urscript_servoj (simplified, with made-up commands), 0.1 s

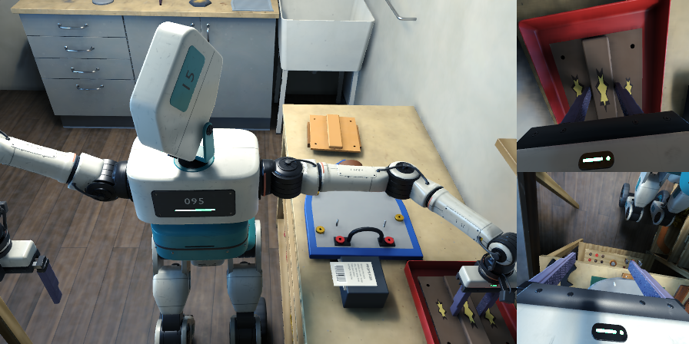R joints -9 123 27 109 -54 93 -149, 360 -359 1005, 0 0 -100, 0 100 0, 128. L joints 89 90 -84 62 -92 94 -31, 323 713 827, 0 0 -100, -4 -100 0, 59. Torso joints 239. Base. Camera 889 107 1829, -75 5 -66, 5 100 2
right: servoj([-0.1485, 2.1423, 0.4707, 1.9031, -0.9443, 1.6277, -2.6092])
right: rq_move(0)
left: servoj([1.5502, 1.5725, -1.4712, 1.0742, -1.6099, 1.6383, -0.5401])
left: rq_move(138)
set_torso([0.239])
set_base([0.000, 0.000, 0.0000])

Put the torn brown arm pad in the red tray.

left: rq_move(75)
set_base([0.000, 0.000, 0.0001])
